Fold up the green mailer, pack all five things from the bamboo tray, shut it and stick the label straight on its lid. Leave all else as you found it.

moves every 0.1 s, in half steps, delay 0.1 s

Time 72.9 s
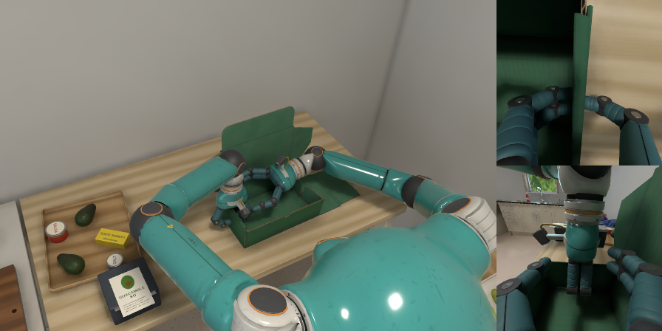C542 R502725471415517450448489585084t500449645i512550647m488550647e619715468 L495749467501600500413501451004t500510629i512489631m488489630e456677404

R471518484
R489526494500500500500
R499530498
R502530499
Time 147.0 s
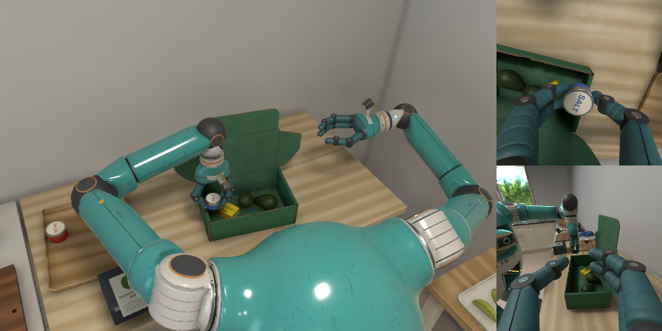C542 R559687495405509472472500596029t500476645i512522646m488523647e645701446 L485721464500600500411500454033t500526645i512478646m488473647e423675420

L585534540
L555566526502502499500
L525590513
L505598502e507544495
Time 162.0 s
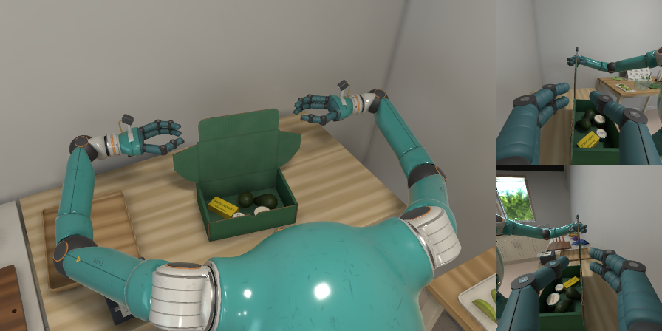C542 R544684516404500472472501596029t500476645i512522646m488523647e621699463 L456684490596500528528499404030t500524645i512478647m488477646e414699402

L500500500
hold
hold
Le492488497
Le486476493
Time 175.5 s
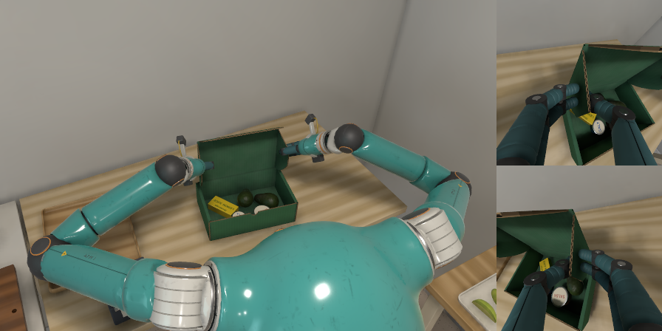C542 R535708502440564548573521565003t500489646i512508646m488510647e637696455 L471708482524564573597479487003t500511645i512491646m488490646e404688390

R520498515508458488500t500491499i500510500m500510499 L475498502502542514500t500509500i500490500m500490500
R515498515509464490500t500485500i500517501m500519499 L477500503501536513500t500515500i500482500m500483500
R512500512508472492500t500487500m500514500 L482498503502528510500i500486500m500486500
R520488502507482495500t500492500m500508501 L481486491501518508500t500508500m500492500
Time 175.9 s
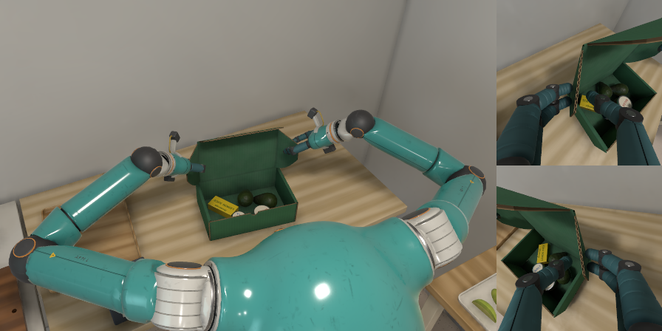C542 R538707504434566536557512582026t500478646i512520646m488522646e640692454 L467708482535566566592487464026t500522645i512479646m488478646e401683386

R536468489504490498500m500501500 L475468472502510506500
R548456479502494499500 L471456458502506504500
R550454480502494499500t500499500i500501500m500501500 L469456454501506502500t500503500i500498500m500498500
R541474495507482497500t500490500i500510500m500509500 L471474473504518505500t500511500i500489500m500490500
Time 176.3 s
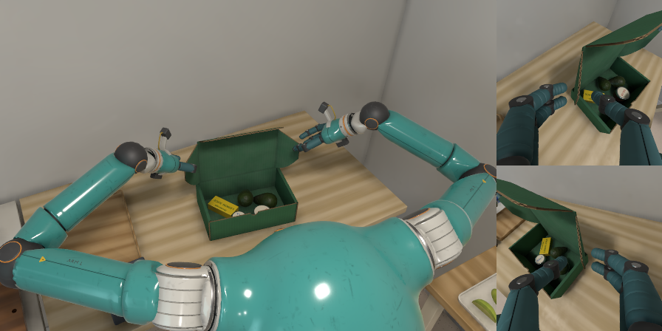C542 R547699501432566532550509586036t500473646i512526647m488526646e648685449 L461700475538566564589491456037t500527645i512474646m488473646e398674376

R528500514515466495500t500489500i500511500m500511500 L471500497509532511500m500490500
R516518528519458494500 L469518513513542514500
R513520529520454496500 L470520517515546515500
R510520528520452496500 L475522517515548515500
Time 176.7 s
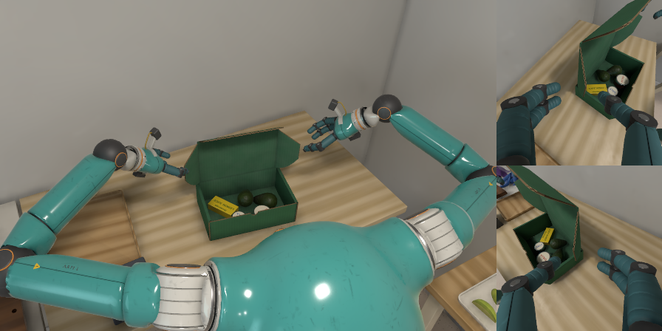C542 R551701505427565520524496597056t500463646i512536647m488536646e648687448 L455701476550565558574503433056t500537645i512464646m488464646e397677374

R507522527522454495500 L480522519516548517500t500501500
R499524529522454495500 L486524523514546518500
R492526527522454495500 L491524525514546518500
R486524523522454495500 L497522528516546517500
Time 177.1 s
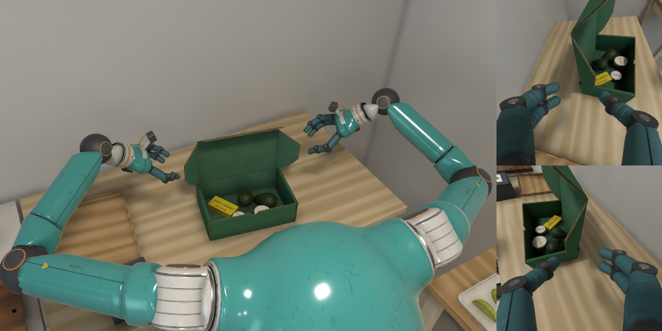C542 R552705510425566507494483598057t500462646i512537647m488537646e643691452 L452705479559566547550517415057t500538645i512463646m488464646e399682380

R480522519522454495500 L504522529515546515500
R474518516521454493500 L512520528513546516500
R471516513521454493500 L518518527514546518500
R468516512522454495500 L520514526516546517500
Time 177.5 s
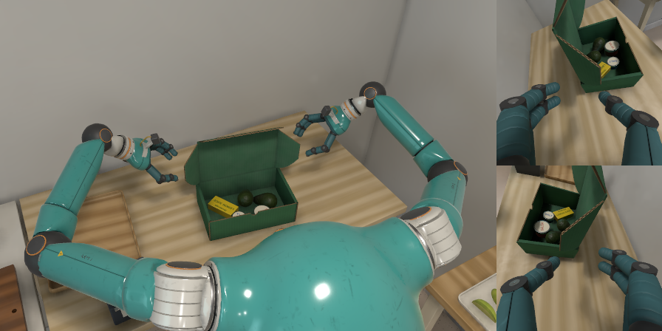C542 R547709514428569491461469587057t500462646i512537647m488537646e632693460 L453710485565568533515530406057t500538645i512463646m488464646e405687392

R469516509522456495500 L522514525515544515500
R476510506515468495500 L516510517511532510500
L508504508
L500500500501502502500
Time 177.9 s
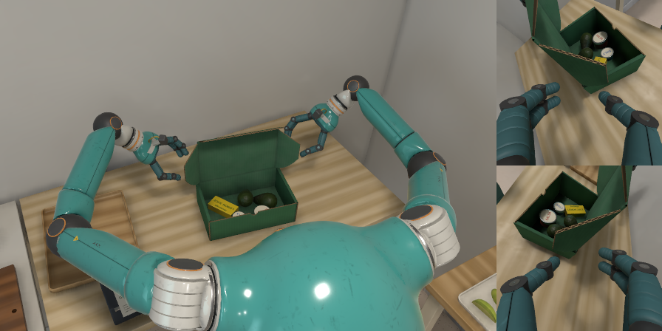C542 R542712516434573481438461568057t500462646i512537647m488537646e620691466 L457712489566572521487539409057t500538645i512463646m488464646e412688404

R501500497500500500500
L500500500
R500500500
hold
Le495488498
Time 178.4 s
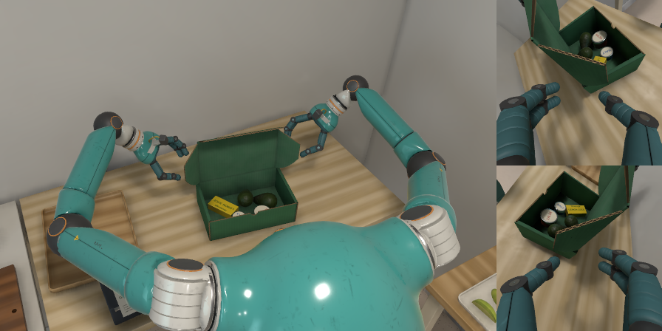C542 R542712515434573481438461568057t500462646i512537647m488537646e619691466 L457712489566572521487539409057t500538645i512463646m488464646e412687405

Le489474496
Le489464494
Le489462494
Le489460496
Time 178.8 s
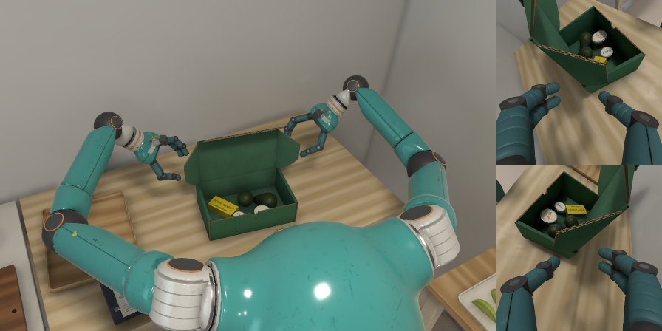C542 R542712515434573481438461568057t500462646i512537647m488537646e620691466 L457712489566572521487539409057t500538645i512463646m488464646e410683404

Le492464497
Le495464498
hold
hold
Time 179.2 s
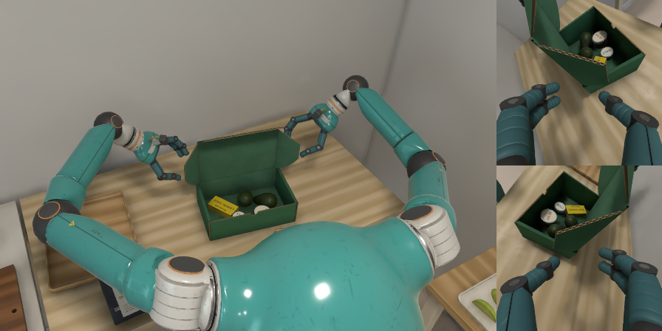C542 R542711515434573481438461568057t500462646i512537647m488537646e620691466 L457712489566572521487539409057t500538645i512463646m488464646e408675403

hold
hold
R477500497501500502500 L524498509501500502500
R454500494 L547498519502498504500
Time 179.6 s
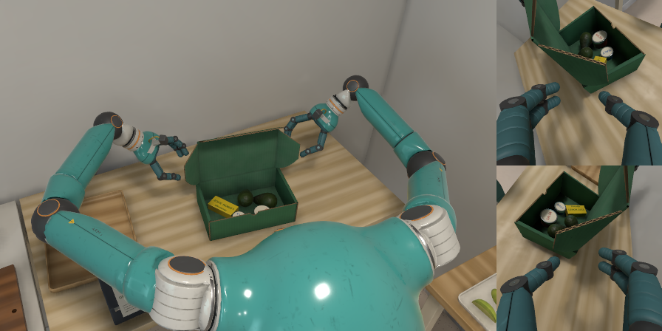C542 R542712515434573481438461568057t500462646i512537647m488537646e619691466 L457712489566572521487539409057t500538645i512463646m488464646e408674403

R446500491 L556500519
R451498488 L550500515e513496520
R456500484503500501500 L544500511502500499500e512494519
R462500484 L537500510504500500500
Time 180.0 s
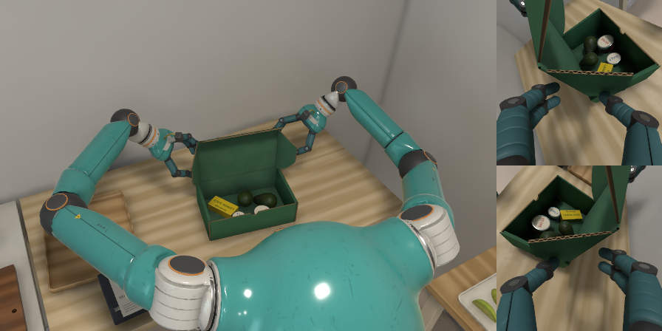C542 R532712514433572481438461568058t500462646i512537647m488537646e614692468 L467712493565573522487539409058t500538645i512463646m488464646e411674408

R477500486508500503500 L528500503508500503500
R489502485515500504500 L519502494514500503500
R502502480523502508500 L512504482524500505500t500498500
R507506475531500511500 L510504474532500508500i500500501
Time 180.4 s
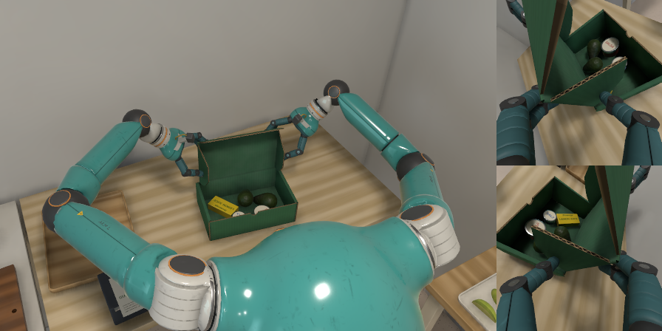C542 R527712510432572486439455565058t500461646i512537647m488537646e614694467 L473712494563573526486544412058t500539645i512463646m488464646e412674408

R508508473532498514500 L510508472534502507500
R508510473529496516500t500501500e552528464 L509510475532504504500
R509512475527494517500 L507512475531506502500t500500501
R509514476529492516500 L507514475534506503500
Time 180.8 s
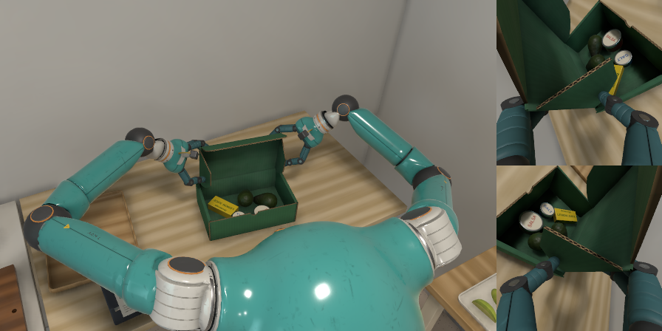C542 R528713505426567500443437552058t500462646i512537647m488537646e625700460 L475714488561568542482563424057t500537645i512463647m488464646e405675398

R509516476529492516500 L507516475534508503500t500501501
R508516477529492516500 L507518475532510504500
R508518479529492516500 L508520477532510504500t500501500i500501499e487514464
R508520479529490516500i500498500 L506520478532510504500i500502499
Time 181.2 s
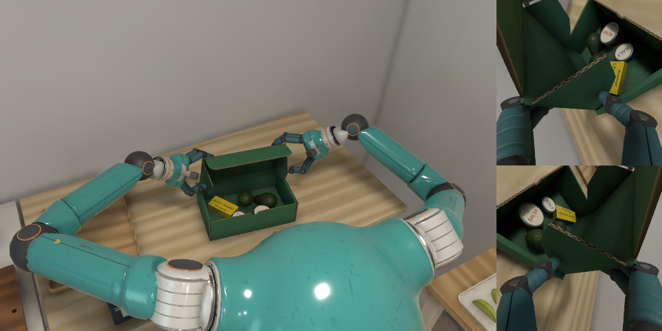C542 R530716500418556510449420531058t500462645i512538647m488537646e635709450 L476717483562556554475580446058t500538646i512461647m488464646e401679387

R514522483530492513500t500499500 L499522478531508506500
R518522486531494511500 L490520478531506506500
R515524489526496504500i500497499 L479508481519502505500i500504500
R508524492523498499500 L470494487507500501500
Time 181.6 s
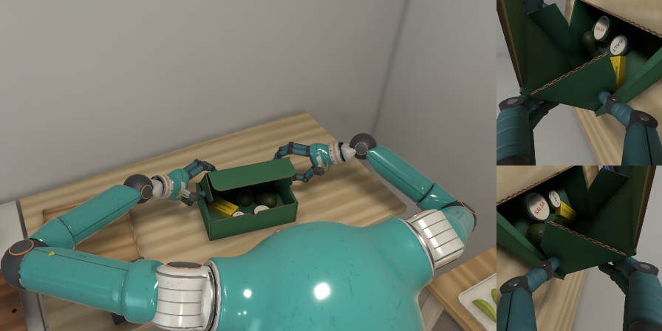C542 R533720497413546515455411512058t500462645i512538647m488537646e639714442 L476720479563547562470588464059t500538646i512461647m488464646e399682381

R506524493522498495500 L466486491
R505526491518498492500i500493499 L466484486i500499500
R505520496t500501500i500497500m500499500 L471464467502502499500i500499500
R502514499503500497500t500503500i500494500m500495500 L481446445501504497500
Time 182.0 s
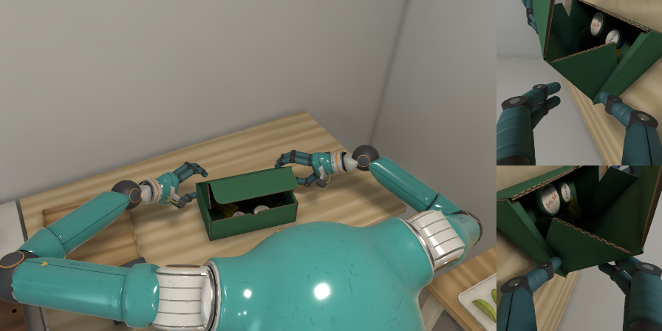C542 R534723495413545522454411497057t500465645i512542646m488537646e642716438 L469718476563545563469589467057t500538646i512464647m488464646e398681374

Rt500503500i500492500m500493500 L507436431503504497500
Rt500501500i500493500m500496500 L535436430505504496500
Rt500498500i500495500m500500499 L557440436505506496500
Rt500496501i500496500m500502500 L569446448503506497500e502442490
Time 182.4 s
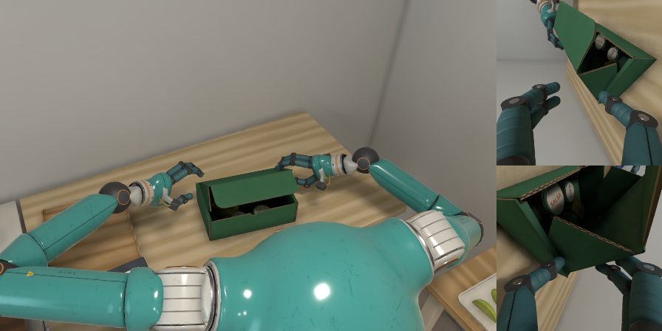C542 R534725495414545522453412495050t500470645i512543646m488531647e642717437 L470706462565542563470591470057t500538646i512464647m488464646e396670362

Rt500495501m500503500 L575464472504506498500e503462523
Rt500495501i500497500 L576482494504506498500e499504544
Rt500495500m500502500 L579494507503506497500e502554565
Rt500494501 L588500521503504497500e508592584
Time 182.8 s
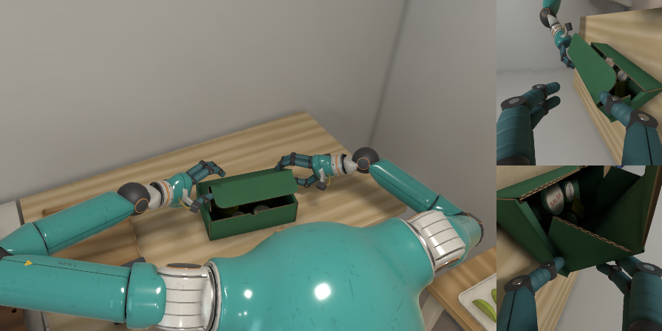C542 R534724495414545522453412495052t500469645i512543646m488534646e642717437 L486698455569540561470592474057t500538646i512464647m488464646e396663365

L597506532505504496500
Ri500498500m500501500 L597508539505504496500
Rt500494501 L591508535503502497500
L577508528
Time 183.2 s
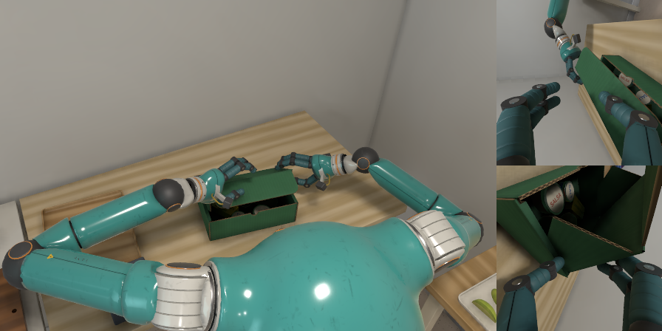C542 R534724495414545522453412495053t500469645i512543646m488535646e642716437 L505698461572536559472593478057t500538646i512464647m488464646e401685385

L559506520
L531502511
L508502503
hold
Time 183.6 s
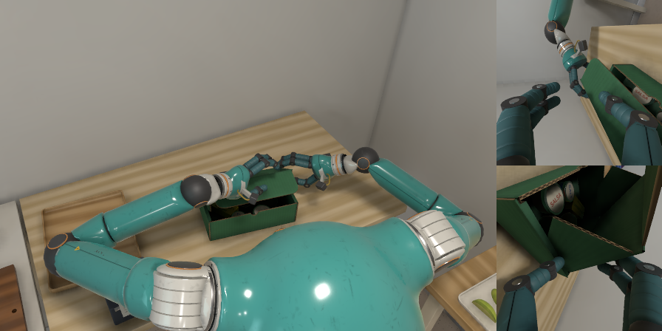C542 R534724495414545522453412495053t500469645i512543646m488535646e642716437 L518699465572535560473594478057t500538646i512464647m488464646e411696398

hold
hold
L500502500
R500508500 L500514504
R502510499 L499528507
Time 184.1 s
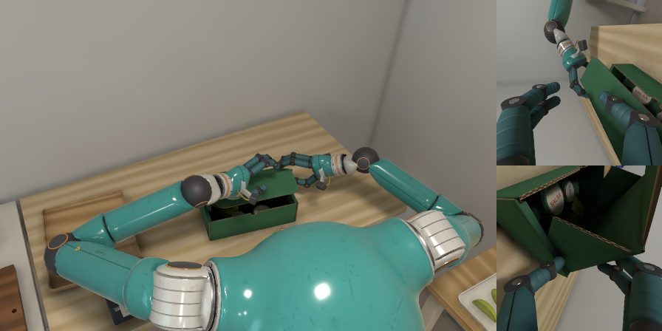C542 R534724495414545522453412495053t500469645i512543646m488535646e642716437 L518700465572535560473594478057t500538646i512464647m488464646e410696398

L499534509499500498500
R500510500 L498532510
L497530512t500502500
L496528515
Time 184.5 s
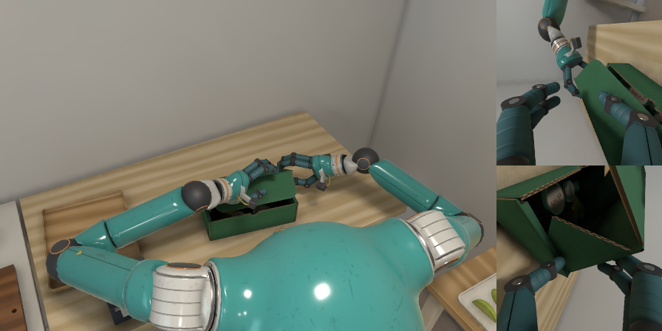C542 R534725495414545523453412495052t500470644i512543646m488535646e642717437 L518706467573535559473594478055t500536646i512464647m488464646e411700396

Ri500495500m500501500 L493524520t500504500
L493520520t500505500
L493516520t500506500
R500508500499498498500t500496501m500497500 L493514520
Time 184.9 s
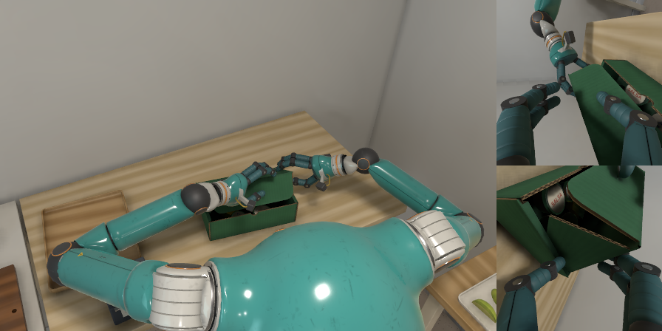C542 R534725495414545523453412495050t500470644i512540646m488536646e642717437 L517710469573535559474594478054t500535645i512464647m488464646e411700396

R497508499504494489500t500492501i500498500m500501500 L495516513501500502500t500507501
R494508496510492483500t500496501m500497500 L498520505t500507501
R491508495513490479500 L499520503
R491508493512488477500 L498520501
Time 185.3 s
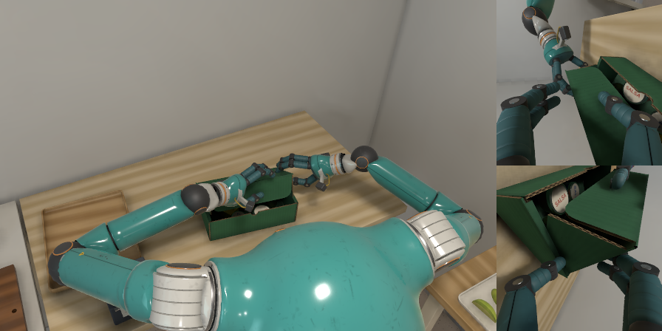C542 R534725494416549522448415489049t500471644i512538646m488535646e642715439 L516713471573535559473594478057t500538645i512464647m488464646e412701396

R491508493510488478500 L498520501
R491508495508488479500 L498518501
R493508494507486480500 L498516501
R493510494507486480500 L498516501
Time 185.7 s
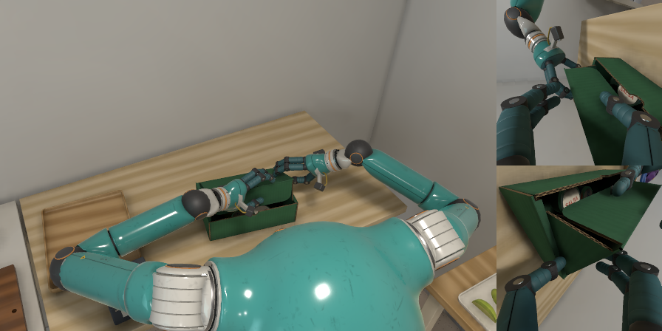C542 R533726493422559520438425477047t500471644i512538646m488533646e640710444 L517717470573535559473594478059t500540645i512464647m488464646e412703395

R491510493509484476500 L499518498t500502500
R490510491510484472500 L499520498t500501500
R492510492508488477500
R496510495503492488500 L498504501t500499500
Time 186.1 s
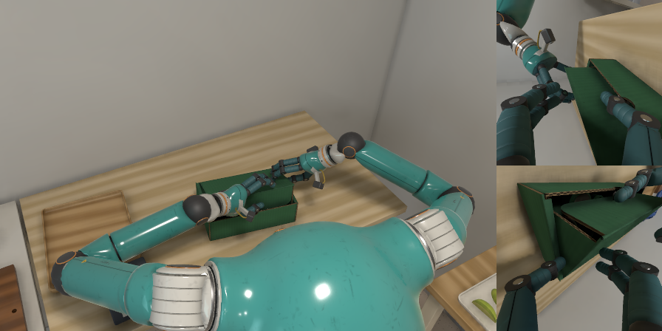C542 R531726492432571517429440463047t500471644i512537646m488533646e636704452 L517721469573535559473594477060t500541645i512464647m488464646e413706393

R498510496499496494500 L496494491
R498510496499498494500 L490486478t500497500
R495506493504496485500 L469476468
R492502492508494479500 L451470467t500496500
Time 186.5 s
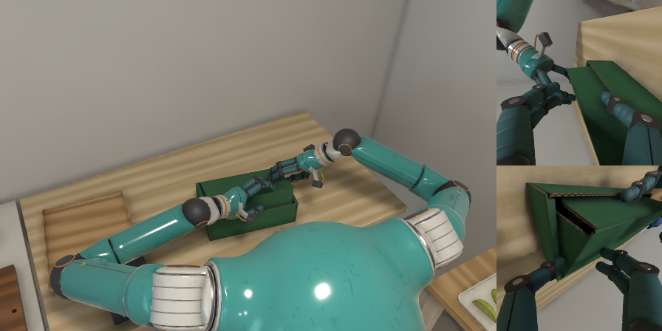C542 R531726492435574516427445460048t500470644i512538646m488533646e634703454 L516720466573535559473594478060t500540646i512464647m488464646e410705389

R493502494505496482500 L464478476t500498500
Lt500499500
hold
hold
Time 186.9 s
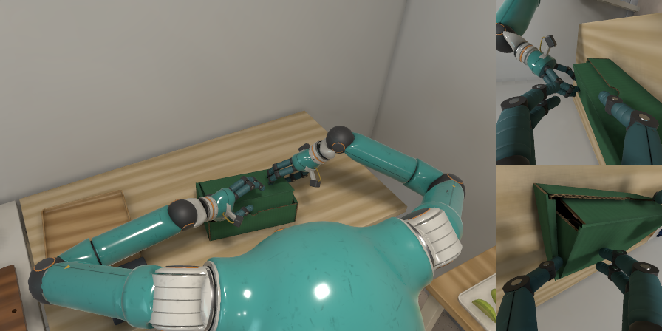C542 R530726491441579518424453456051t500467645i512537646m488533646e632701456 L510716462573535559473594478057t500538646i512464647m488464646e406700385

R499502498501500497500
R501498497509496485500
R500494496514492472500
R499498494518492466500t500496500m500504500
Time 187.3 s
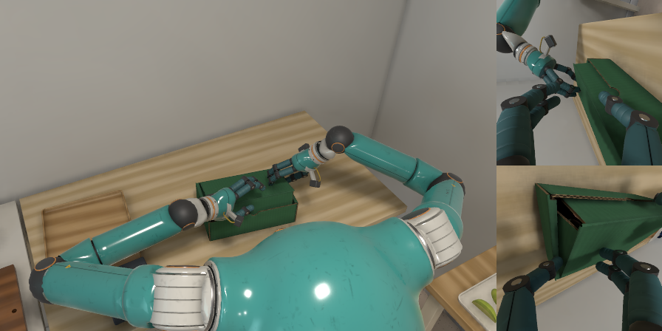C542 R530726491444580519423457454051t500467645i512538646m488533646e631700457 L510716462573535559473594478057t500538646i512464647m488464646e406700385

R499508494521492467500t500495500
R499512494521492467500
R499510494521492469500
R498510496521494473500i500497500
